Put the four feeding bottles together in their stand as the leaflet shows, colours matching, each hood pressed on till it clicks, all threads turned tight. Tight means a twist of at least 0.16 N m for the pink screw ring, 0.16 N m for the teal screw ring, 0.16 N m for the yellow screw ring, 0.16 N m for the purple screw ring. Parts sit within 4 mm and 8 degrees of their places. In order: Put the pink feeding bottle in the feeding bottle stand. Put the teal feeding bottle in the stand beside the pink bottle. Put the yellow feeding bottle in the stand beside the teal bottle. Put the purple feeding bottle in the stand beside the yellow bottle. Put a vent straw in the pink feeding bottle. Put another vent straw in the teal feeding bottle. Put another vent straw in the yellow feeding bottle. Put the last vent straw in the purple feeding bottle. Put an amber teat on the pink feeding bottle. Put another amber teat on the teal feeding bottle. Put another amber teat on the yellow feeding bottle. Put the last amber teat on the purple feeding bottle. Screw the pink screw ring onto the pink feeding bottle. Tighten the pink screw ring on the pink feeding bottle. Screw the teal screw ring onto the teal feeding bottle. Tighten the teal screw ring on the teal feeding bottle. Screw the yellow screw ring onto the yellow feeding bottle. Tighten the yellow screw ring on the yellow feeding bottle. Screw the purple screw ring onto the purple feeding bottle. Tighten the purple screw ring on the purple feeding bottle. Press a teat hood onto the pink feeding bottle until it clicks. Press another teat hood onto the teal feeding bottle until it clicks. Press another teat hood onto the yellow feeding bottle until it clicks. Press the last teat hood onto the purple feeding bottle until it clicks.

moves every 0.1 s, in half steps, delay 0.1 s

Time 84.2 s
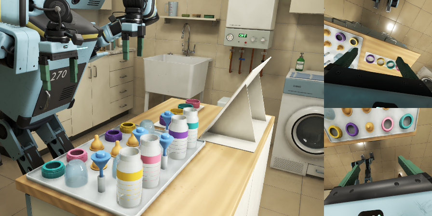C518 R426553466501600500464500407110e352495441 L472541540500600500536500593110e482499615

hold
R500494500e497490503 L500494500e505506497
R500478500e495468509 L498478499e509512492
R500458500499500498500e492446514 L498458501499500498500e507506490
R498446501e489436516 L498446501e501494488
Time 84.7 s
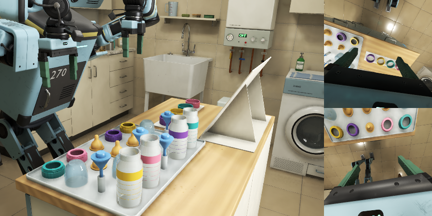C518 R426547466502600500464500407110e351489443 L472535540501600500536500593110e483500614

R498444501e491434516 L498442501501500498500e495486488
R498452499501500498500e494440515 L498452501501500498500e492482491
R498460499e494442513 L500458500e489478495
R500460500e498440514 L500460500e487478494
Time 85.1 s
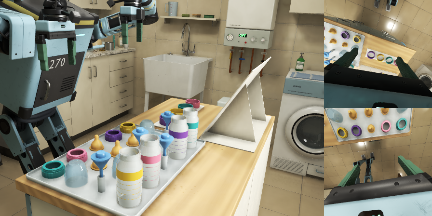C518 R425536466503600500464501407110e350476446 L472524540502600499536500593110e481496612

R500462500e500442515 L500464500e485480495
R500472500499500502500e505446512 L502476499e483490493
R502488499e511452512 L504490499501500502500e483502493
R505502497501500502500e513474506 L505504497501500504500e492516491
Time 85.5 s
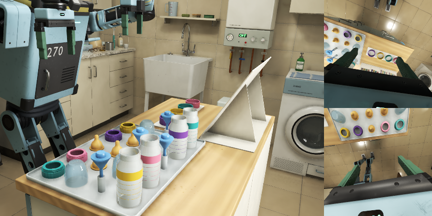C518 R425530466502600499464500407110e350464449 L472517540502600500536500593110e478493611

R502508499e510496501 L504512499e500518494
Re503508497
hold
R498496501
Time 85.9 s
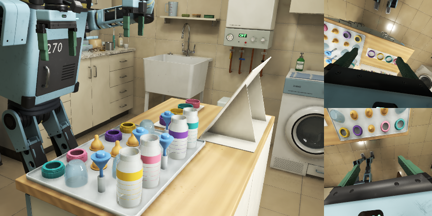C518 R426531466501600500464501407110e352463449 L473519540500600500536500593110e478496610

B502501502
B510506512
L502500499 B522513528
R510500503499500502500 B535521544
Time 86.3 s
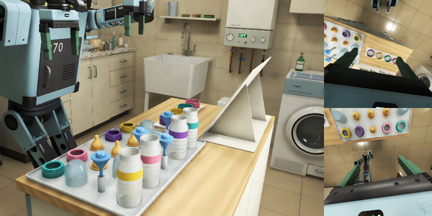C518 R433531468502600501467501406110e361463449 L477519544501600500533500594110e481496615

B544527554
B547530558
B544528555
B537523546
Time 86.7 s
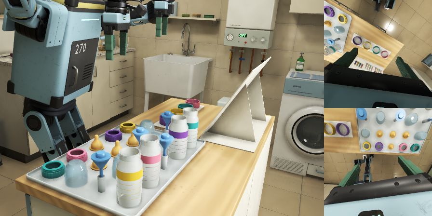C518 R475531486500600500483500401110e405463455 L506520568500600500516500599110e496496638

B526516533
R491498495 B512507516
hold
hold
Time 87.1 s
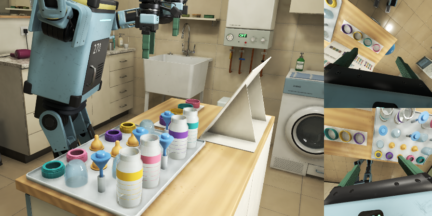C518 R489531494500600500490500401110e421463458 L514519578500600500510501599110e500496647

hold
hold
hold
hold
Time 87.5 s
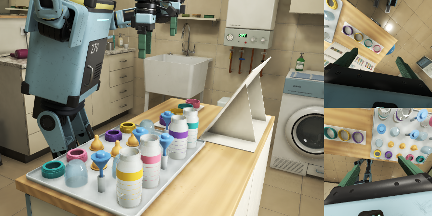C518 R488531494500600500489500401110e420463458 L513519577500600500511500599110e500496646

hold
hold
hold
hold
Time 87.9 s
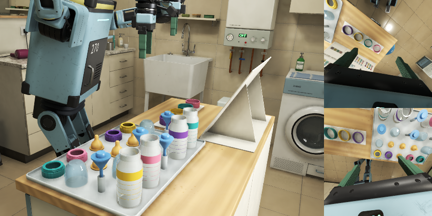C518 R487531493501600500489500401110e420463458 L513519577500600500511500599110e500496647

R501500498
R500498494
R502494486501502498500
R502492478499504496500
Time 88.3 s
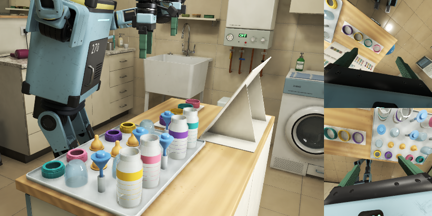C518 R488530492501600501489501401110e419464457 L513519577500600500511500599110e500496647

R503490470499504496500e481502494
R502488463499504496500e478500496
R503484455498506493500e473506492
R503484449498508491500e470510489
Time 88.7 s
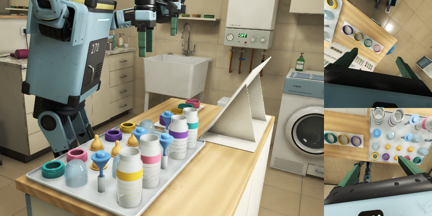C518 R488527483506600500484501401110e414465456 L513519577500600500511500599110e500496647

R500484442500508492500e467514486
R496482434500508492500e465516485
R494486429500508494500e465520485
R492486427498508491500e463524485
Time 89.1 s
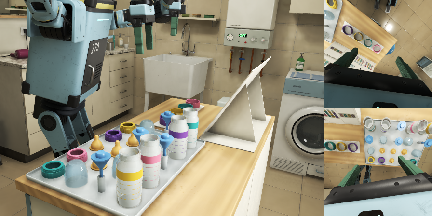C518 R488524470511599500479502402110e407469453 L513519577500600500511500599110e500496647

R489490424500508492500e461528484
R484494420500508492500e461532484
R480500419502508494500e465536484
R479504421502506494500
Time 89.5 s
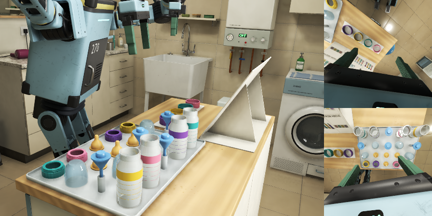C518 R484523453518598500474505404110e399476449 L513519577500600500511500599110e500496647

R479512423502506494500
R478522427503504497500e478548483
R479526431505502497500e482550484
R481532436505502497500e488552484
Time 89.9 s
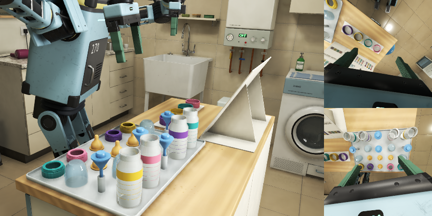C518 R480527437522598503472509405110e393486445 L513519577500600500511500599110e500496647

R483538443504500499500e494554486
R487540450504498501500e500552487
R494546457506494502500e510552488
R499544462504492501500e514550489
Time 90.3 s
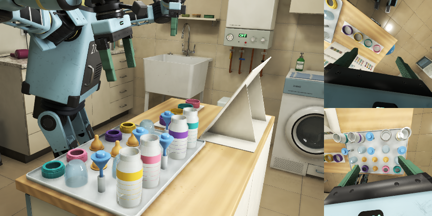C518 R477535426522597508473513405110e393498442 L513519577500600500511500599110e500496647

R503546470503492503500e519546491
R507542475503490503500e523544492
R512542481503488505500e531540493
R519536487500486506500e535530496
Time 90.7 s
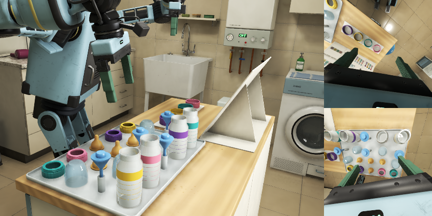C518 R479544420520597512481516403110e398507441 L513519577501600500511500599110e500495647

R520534489498486508500e538526497
R522526490498486506500e538524499
R523520492498484506500e540518497
R524514495496484505500e537508501
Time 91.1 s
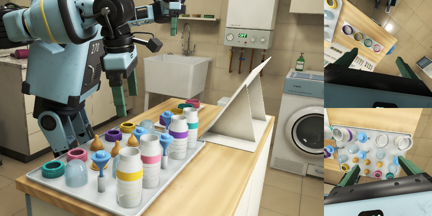C518 R483551418513598513491514401110e407512440 L513519577500600500511500599110e500496647

R526508495494484507500e541502502
R525502493492486506500e539500503
R523498494494486507500e536498504
R521494494494486505500e534492504
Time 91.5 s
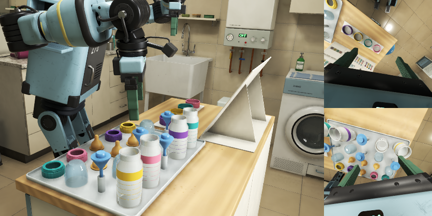C518 R489551417507599510502510400110e415512441 L513519577500600500511500599110e500496647

R519492493493488504500e528492504
R516488494492490506500e526490505
R514486494492492506500e526490505
R512486493493492504500e522490504
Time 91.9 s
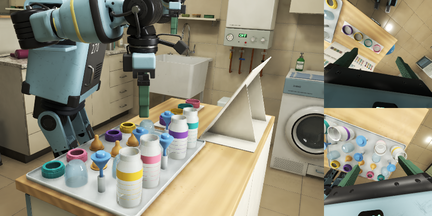C518 R493549415503600505509504401110e422510442 L513519577500600500511500599110e500496647

R510486495495492503500e515492505
R507488496495494503500e516490503
R506490495495496503500e510490503
R506490495
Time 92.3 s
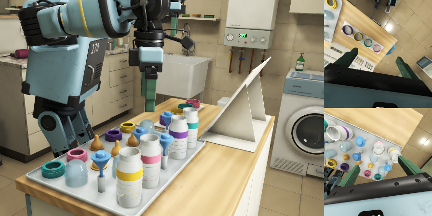C518 R494546414501600501514501401110e425508443 L513519577500600500511500599110e500496647

R503494497498498501500
R502498499
hold
hold
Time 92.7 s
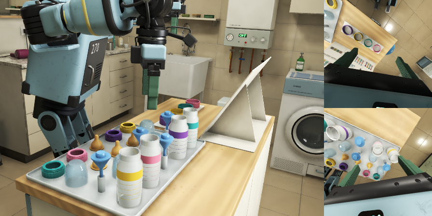C518 R495546414500600500515500401110e426508443 L513519577500600500511500599110e500496647

R498512499500500500464 L506506502499504498464
R498528501 L513514504497510495500e500496515
R498550501 L527528506496518491500e498488529
R498566499 L539540509496526484500e496488536
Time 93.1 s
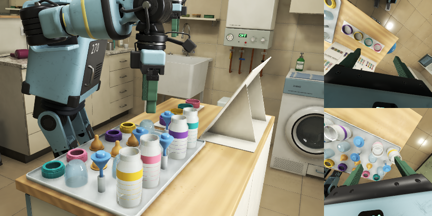C518 R495551414500600500515500401076e424510442 L516522578504600498518501598080e500495650

R498570499 L552554515496536478500e500508542
R498558499 L561562520498546472500e503528547
R499542502 L562570524500550471500e503540547
R502522501 L558562523503552468500
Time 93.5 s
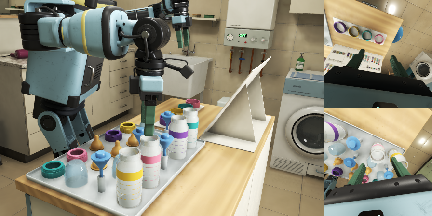C518 R494564414500600500515500401074e423513442 L529535581521597492548496588074e500500659

R500512500 L553560526508552467500e498542543
L548560527512552466500e495544544
L544554528516554465500
L538548528519554464500
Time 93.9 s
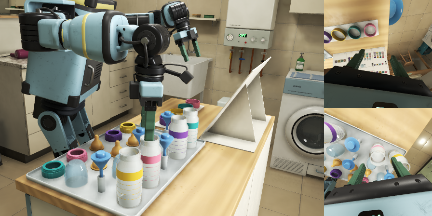C518 R495565414500600500515500401074e423513442 L539548587541590488575474561074e499508669

L531546528521552463500
L526542526526552462500
L520538525530552461500
L515536525532552461500
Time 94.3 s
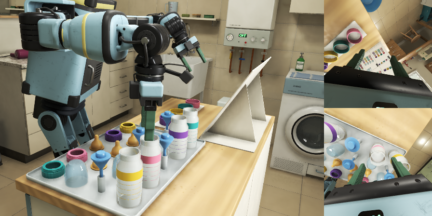C518 R494566414500600500515500401074e423513442 L546558593562576483578440516074e496512678

L507530525535552460500e487502536
L501526525539550459500e486498533
L496520522541548460500e487500530
L491514518543548459500e486498527
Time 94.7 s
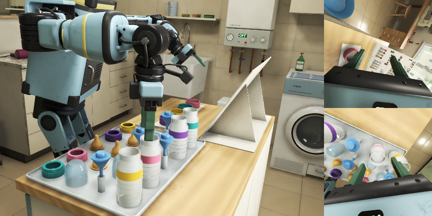C518 R494565414500600500515500401074e423513442 L546563598575563477558422475074e493512685

L480516517546548457500e486500525
L477508516546546457500e487496523
L469508514548544456500e491496518
L464504510551542454500
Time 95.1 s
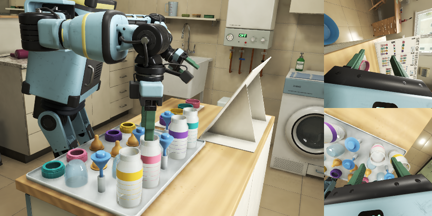C518 R494566414500600500515500401074e423513442 L541566601583546469516427434074e491512690

L458496507553540453500
L452494507553540453500e489504518
L444492505552538451500e482522526
L443492502552536451500e475540534
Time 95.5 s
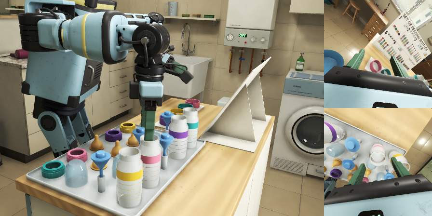C518 R494566414500600500515500401074e423513442 L531565603586529458471461413074e488513694

L448490499544530457500e473544534
L456492500535522465500e480530525
L471490500524516476500e487514515
L482494499513510485500e491510510
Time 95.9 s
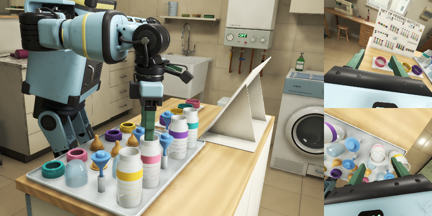C518 R495565414500600500515500401074e423513442 L521562603584519450450496414074e484519700

L492500500506504493500e494510505
hold
hold
hold
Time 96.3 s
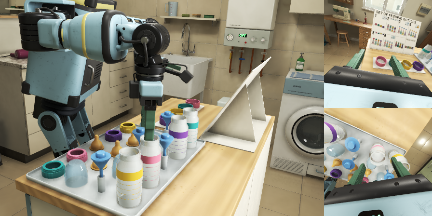C518 R494566414500600500515500401074e423513442 L520562603584518449448500415074e483520701

hold
R506516500
R512534501
R510554501
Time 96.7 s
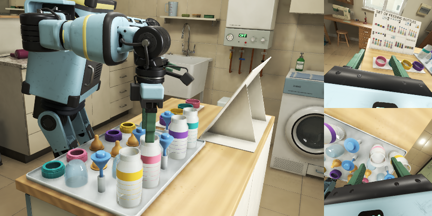C518 R496569414500600500515500401074e424514443 L520562603584518449448500415074e483520701

R504562499
R500552500
R498536499
R500518500
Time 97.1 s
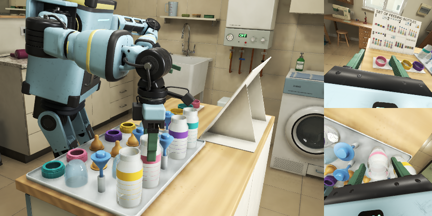C518 R496580414500600500515500401074e426517443 L520562603584518449448500415074e483520701

R500506500
hold
R500500500500500500460
R500500500500500500460
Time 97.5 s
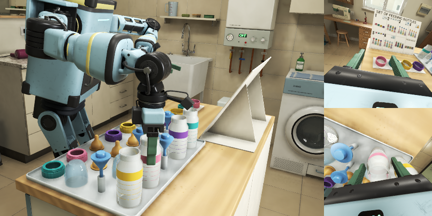C518 R496581414500600500515500401065e426517443 L520562603584518449448500415074e483520701

R500500500500500500460
R500500500500500500490
R500500500500500500490
R500500500500500500490
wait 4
R500480500
R499456502
